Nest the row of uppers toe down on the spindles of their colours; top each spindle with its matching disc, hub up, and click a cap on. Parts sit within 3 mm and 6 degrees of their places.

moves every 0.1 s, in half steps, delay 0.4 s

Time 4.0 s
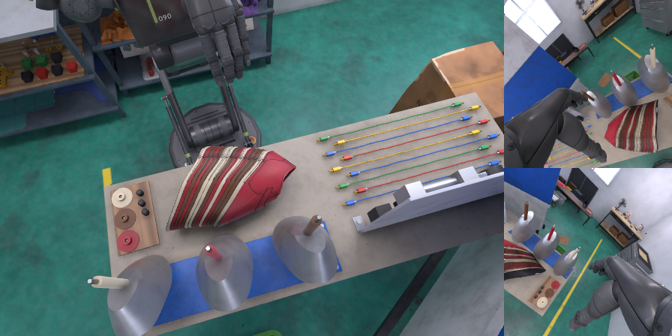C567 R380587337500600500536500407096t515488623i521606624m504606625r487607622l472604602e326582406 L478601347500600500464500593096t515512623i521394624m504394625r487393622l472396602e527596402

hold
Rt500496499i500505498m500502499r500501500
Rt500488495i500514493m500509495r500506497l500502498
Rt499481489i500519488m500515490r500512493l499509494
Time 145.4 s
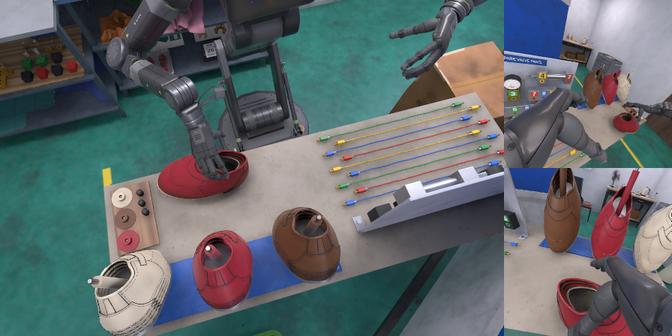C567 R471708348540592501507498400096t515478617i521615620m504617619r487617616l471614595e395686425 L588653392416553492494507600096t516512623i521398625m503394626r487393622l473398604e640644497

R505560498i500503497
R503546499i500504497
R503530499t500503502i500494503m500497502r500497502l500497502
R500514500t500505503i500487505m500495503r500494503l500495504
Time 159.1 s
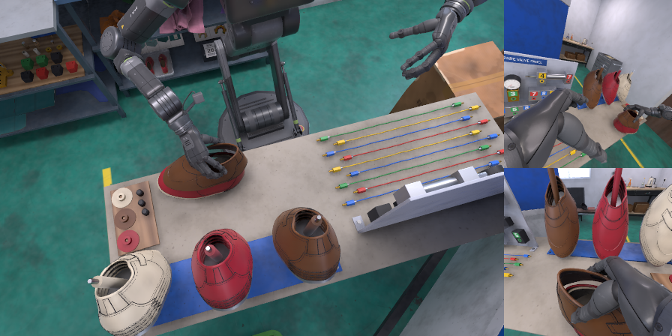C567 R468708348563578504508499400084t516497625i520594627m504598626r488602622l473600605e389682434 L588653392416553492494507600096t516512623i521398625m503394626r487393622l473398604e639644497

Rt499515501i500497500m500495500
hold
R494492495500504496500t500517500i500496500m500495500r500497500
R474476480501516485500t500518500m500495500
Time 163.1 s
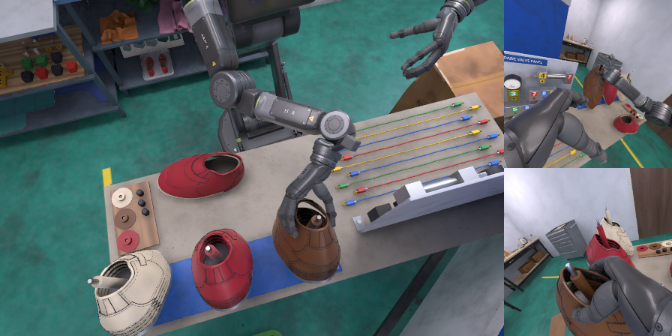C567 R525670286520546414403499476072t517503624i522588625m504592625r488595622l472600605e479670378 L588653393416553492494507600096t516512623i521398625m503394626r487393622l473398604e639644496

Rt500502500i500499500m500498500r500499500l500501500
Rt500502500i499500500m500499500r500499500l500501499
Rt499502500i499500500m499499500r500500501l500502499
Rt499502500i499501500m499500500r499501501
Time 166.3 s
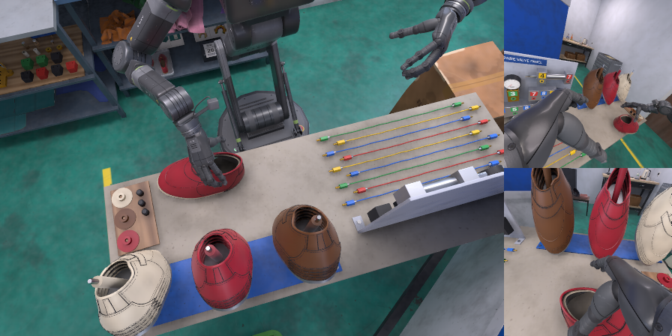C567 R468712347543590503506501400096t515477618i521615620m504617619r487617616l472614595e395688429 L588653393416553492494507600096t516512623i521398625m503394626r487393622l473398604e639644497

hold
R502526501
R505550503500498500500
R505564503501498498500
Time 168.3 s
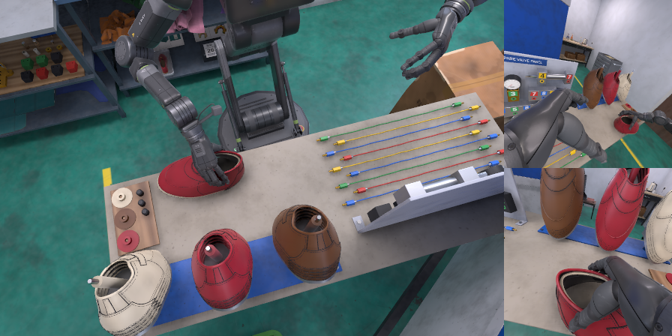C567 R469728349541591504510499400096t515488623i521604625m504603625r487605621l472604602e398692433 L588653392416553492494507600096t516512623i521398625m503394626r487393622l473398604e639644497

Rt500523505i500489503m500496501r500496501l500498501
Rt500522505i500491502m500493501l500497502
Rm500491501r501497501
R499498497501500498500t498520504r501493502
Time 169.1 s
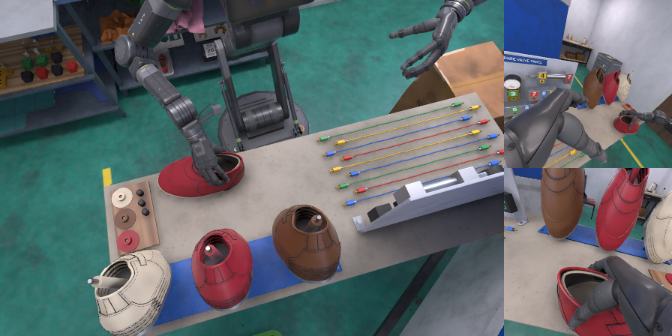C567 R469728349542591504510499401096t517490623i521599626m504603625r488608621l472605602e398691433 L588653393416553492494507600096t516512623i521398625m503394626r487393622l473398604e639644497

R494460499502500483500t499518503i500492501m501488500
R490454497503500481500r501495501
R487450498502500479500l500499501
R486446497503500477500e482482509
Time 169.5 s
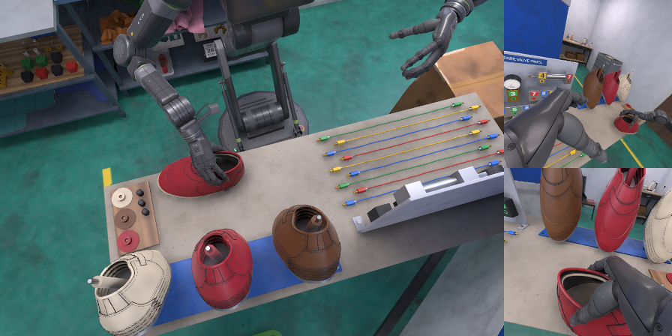C567 R468725349546589504509500400090t515493625i521596627m504601626r487605622l472604602e396690434 L588653392416553492494507600096t516512623i521398625m503394626r487393622l473398604e639644497

R483446498504500475500e485484513
R479452496503500477500t499515502r500496501l500501499
R478462496502500479500
R486478497
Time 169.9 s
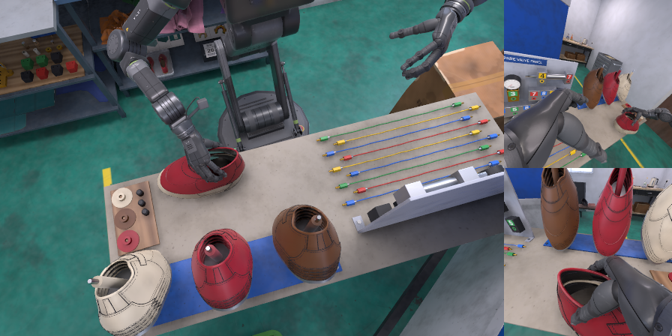C567 R467715348557582505510499400086t515495625i521595627m504599626r488604622l472603603e392686435 L588653392416553492494507600096t516512623i521398625m503394626r487393622l473398604e639644497

R494492499t499514502i500493501m500491500l500503498
Rm500491500
Ri500494500r500497500
hold
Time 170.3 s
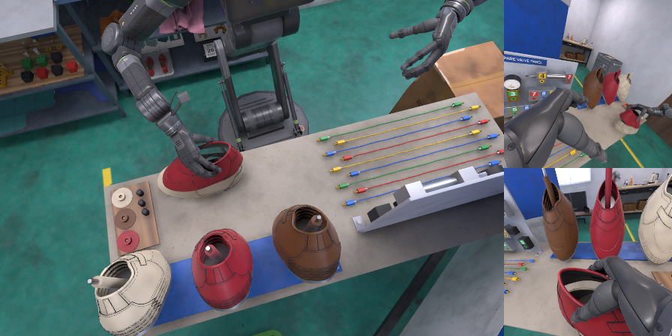C567 R463706348569572506509499400083t515497626i521594627m504598626r488603622l472604602e390684438 L588653393416553492494507600096t516512623i521398625m503394626r487393622l473398604e639644497

R489490490501506494500t500516502i500494500m500491500r500497500
R470472476500518482500t500516502i500493501r500496500
R448450461498532468500m500491500
R428430446497544456500r500496501
R428416438496550453500i500493500r500495501
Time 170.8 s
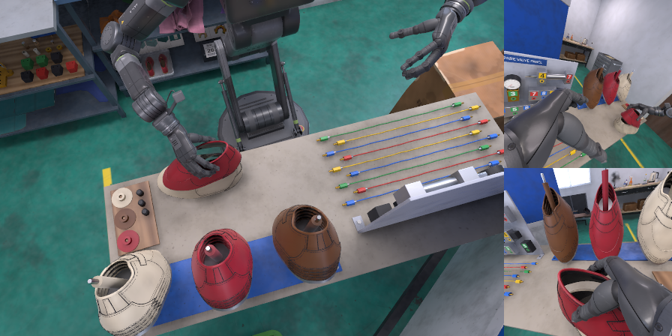C567 R463706348570571506510500400081t515498626i521592627m504597626r488601622l472606601e390684438 L588653392416553492494507600096t516512623i521398625m503394626r487393622l473398604e639644497

R439410429500548460500
R463404421504546470500r500497500
R485396410509546478500t500515501
R504390402512548481500m501492500
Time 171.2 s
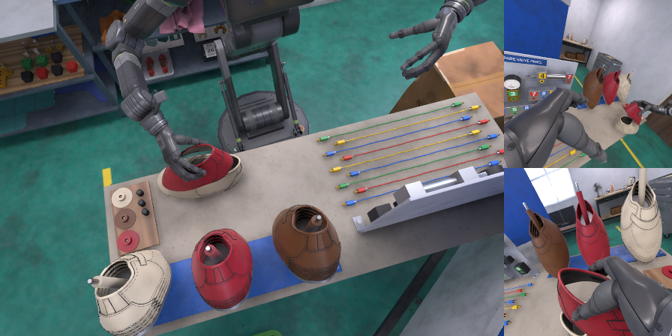C567 R452695339584553487486499401078t515500626i521591627m504595626r487599622l472606600e393688443 L588653393416553492494507600096t516512623i521398625m503394626r487393622l473398604e639644497

R516388401513552482500i499493501r501496500
R524390402512556484500i499493500
R531390406507558486500m500492499
R539394408504558488500t500514500i500493500r500497500
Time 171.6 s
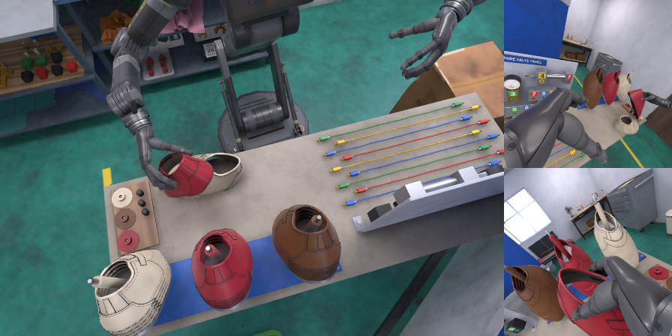C567 R446675322585537462456508410075t515502626i521590627m504594626r487598622l472606600e397689428 L588653393416553492494507600096t516512623i521398625m503394626r487393622l473398604e639644497

R551404411500556491500r500497500
R560426416501548498500t500515500i500493500
R565452423503540508500t500515500i500492500m500493500r500497500
R564486429508532520500t500515500m500492500r500496500
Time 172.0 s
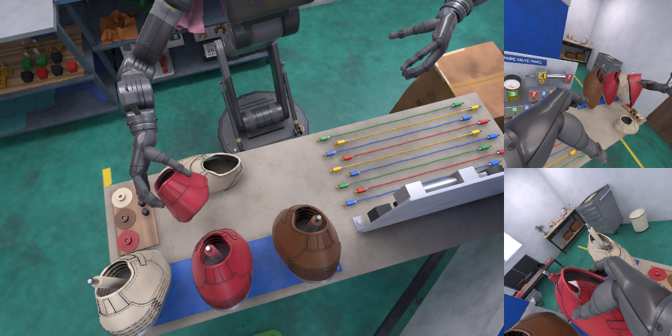C567 R449657304572533439431519430073t515502626i520589627m504593626r488596622l472606600e407687407 L588653392416553492494507600096t516512623i521398625m503394626r487393622l473398604e639644497

R560520434516528530500t500515500
R553542439520526537500t500516500i501492500
R542550447521524539500r499496500
R528554462516518530500t501516499m500492499
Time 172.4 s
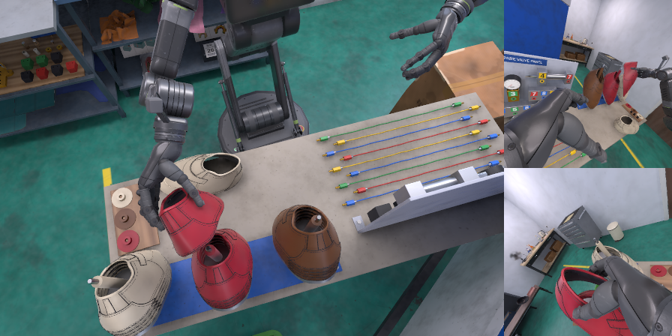C567 R459642287548533419413521456071t515503626i520588626m504592626r488595622l472606600e429678383 L588654392416553492494507600096t516512623i521398625m503394626r487393622l473398604e639644497

R512558481e520498496
R503558495502502505500t500517499i500492500r500496500
R496554500t500518499i500491499m500491499
R496548500496500498500t500518499i500490499
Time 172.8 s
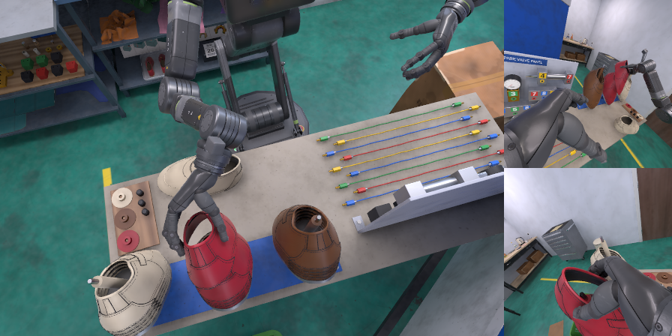C567 R470651273521553418403501476069t515504626i521587626m504590626r487592622l472606600e448668373 L588654392416553492494507600096t516512623i521398625m503394626r487393622l473398604e639644497

R496546503491500496500t499519498i500490499r500496500
R498546504488500496500
R496550503490500497500t497521499
R497544501490500497500
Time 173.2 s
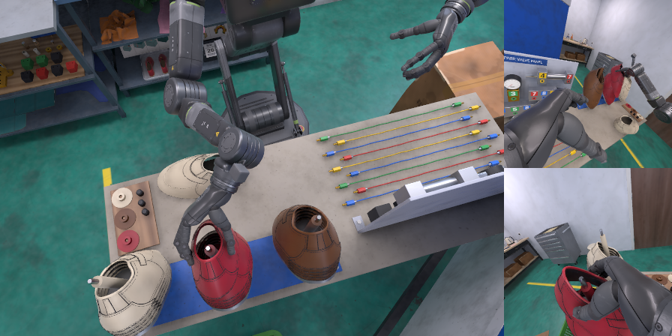C567 R471662271516555418402497478067t517505625i520586626m504588626r487590622l472606600e448672375 L588653392416553492494507600096t516512623i521398625m503394626r487393622l473398604e640644497

R497534501490500497500i500492500r500497500
R499526502492498498500
R497528501495500497500t497526500r500496501
R498522499t498514501i500494500m500494500r500497501
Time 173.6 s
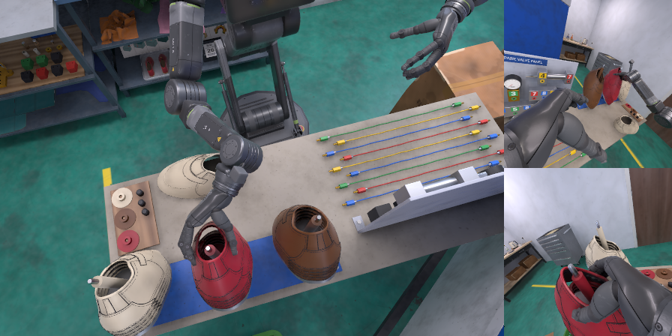C567 R471670272517549415402497479073t516500624i520586626m504590626r487592622l472606600e446678379 L588654392416553492494507600096t516512623i521398625m503394626r487393622l473398604e640644497

R499520497t500501500i500499500m500499500r500498500
R499514497501500498500t500501500i500499500m500499500r500499500l500501499
Rt500501500i499500500m500499500r500499500l500502499
Rt499501500i499500500m499500500r499500500l500503498
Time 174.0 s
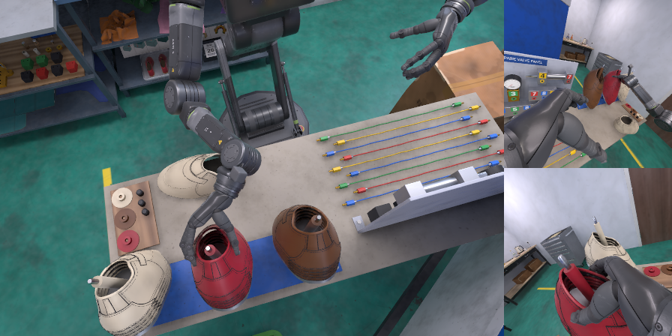C567 R471674272518543412402497479078t517496624i521588626m504592626r488595621l472606600e445681381 L588653393416553492494507600096t516512623i521398625m503394626r487393622l473398604e639644497

Rt499500500i499501500m499500500r499501500l500503498
Rt498495500i500511500m499507500r499504500l500507494
Rt497490497i500517497m499514499r499509500l499509492
R498502499t497484493i500520494m499521495r499515497l498512489
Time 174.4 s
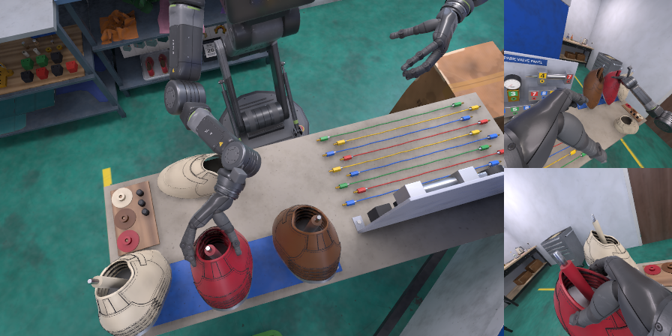C567 R471676272518543412402497479084t518493623i521591625m505595625r488598621l472608599e445682381 L588653392416553492494507600096t516512623i521398625m503394626r487393622l473398604e639644497

Rt502481489i500514493m500517494r500518493l498509491
Rt499488491i500510494m500508495r500510495l498507492
Rt498498499i500506496m500501498l499503496
R496498507504500500500t498506503i500504496r500499500l500501498
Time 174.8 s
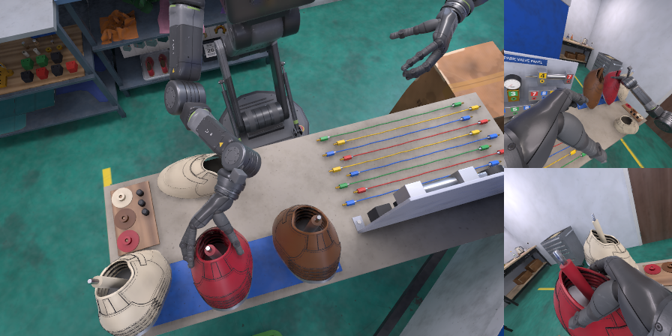C567 R471676272518543412402497479096t516485622i521605624m504606625r487605621l472616593e445682381 L588654392416553492494507600096t516512623i521398625m503394626r487393622l473398604e640644497

R494502526519496498500t501506504i501504497l500500501e484496501
R489510548538492496500t501504501l500499501e472498502
R484518572555482496500l500498502e462500505
R482528589566468493500l501497503e454502511
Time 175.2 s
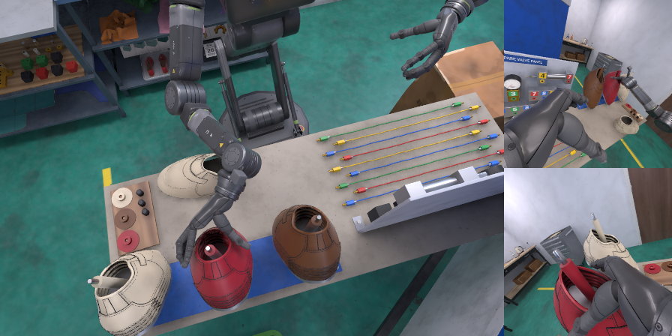C567 R471676272518544412402498479096t514472615i521612621m504617620r487618615l470624585e445681381 L588654392416553492494507600096t516512623i521398625m503394626r487393622l473398604e640644497

R481534598565454490500t501500500l501497504e440506522
R480542604560442487500l501497504e429512531
R481550606548430488500l501497504e419520547
R482552607535422488500l501496504e413524562
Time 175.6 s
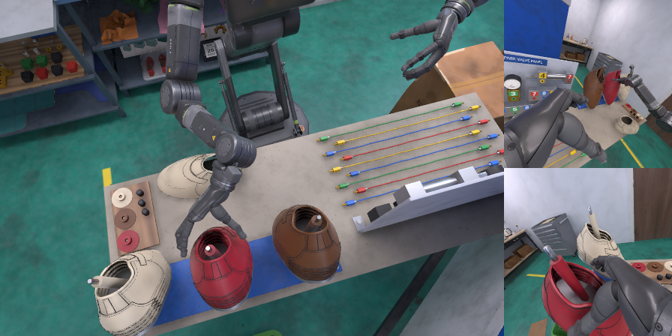C567 R470679280524561425404505474096t515478617i521616618m504617620r487617615l470622587e441681382 L588654392416553492494507600096t516512623i521398625m503394626r487393622l473398604e640644497

R483556606518418491500l501496504e409526580
R487560607505418494500l500497503
R490566609490418502500t499500500
R494568611478420509500
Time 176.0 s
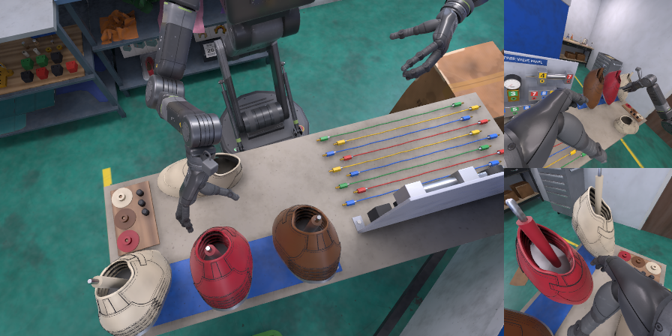C567 R467690305552581473424529442096t516478617i521616618m504617620r487617615l472617592e423685391 L588654392416553492494507600096t516512623i521398625m503394626r487393622l473398604e639644497

R498568608467426517500
R501564601462434522500
R503554584463446520500
R502540564471460517500
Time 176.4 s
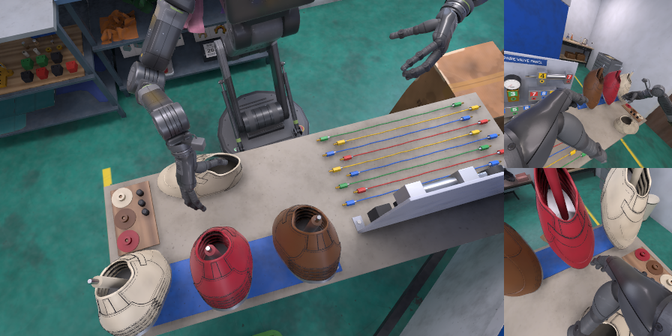C567 R465702327558581505466530411096t516478617i521616618m504617620r487617615l472614595e406690411 L588653392416553492494507600096t516512623i521398625m503394626r487393622l473398604e639644497

R501522534484478510500
R501510512
hold
hold
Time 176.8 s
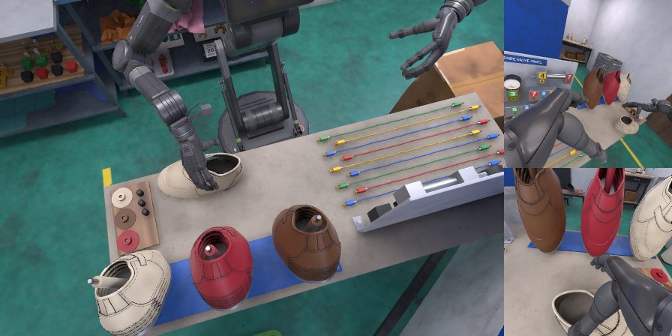C567 R465714345544590505504504400096t515478617i521616618m504617620r487617615l472614595e396689430 L588653393416553492494507600096t516512623i521398625m503394626r487393622l473398604e639644497

hold
hold
R502526501
R505552503
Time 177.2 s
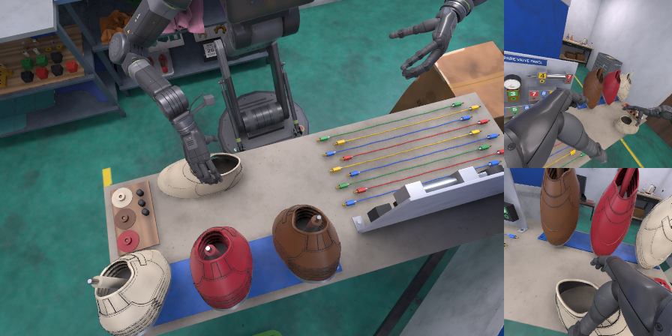C567 R465716348541591504510500401096t515478617i521616618m504617620r487617615l472614595e395688432 L588653392416553492494507600096t516512623i521398625m503394626r487393622l473398604e639644497

R506566505501500498500
R505560503
R505548503501500498500
R504532502501500498500t500502501i500495503m500496502r500497502l500497502
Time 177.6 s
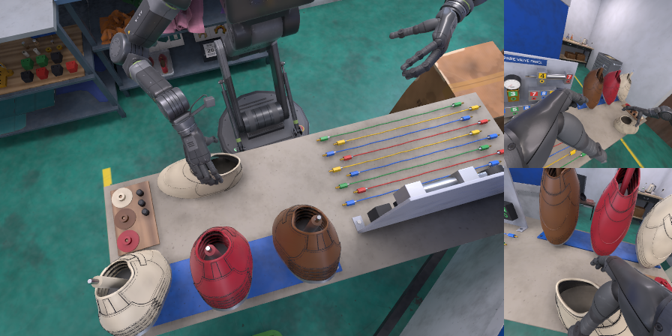C567 R466721349541591504510500401096t515478617i521616618m504617620r487617615l472614595e396690433 L588653393416553492494507600096t516512623i521398625m503394626r487393622l473398604e639644497

R502516501t500504503i500493504m500494504r500495503l500495504
Ri500493504r500495503
Rt500503502i500493504m500494503r500495503l500495503
Rt500504502i500494503m500494503r500495503l500501499
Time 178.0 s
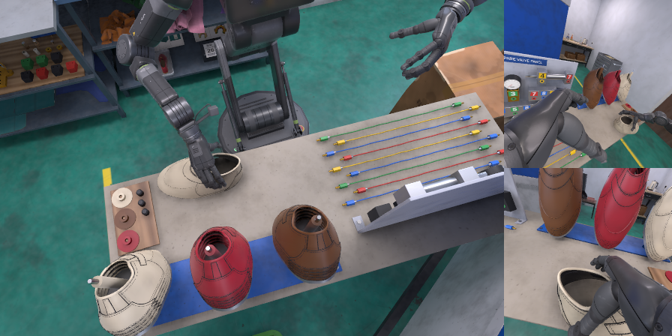C567 R467730349542590505510500401096t515478618i521615619m504616620r487617616l472613596e399693436 L588653393416553492494507600096t516512623i521398625m503394626r487393622l473398604e639644497

Rt500506503i500494502m500494502r500495503
Ri500495502m500495501r500499500l500503498
Rt500506502i500496501m500495500
Rt500501500i500494500m500495500
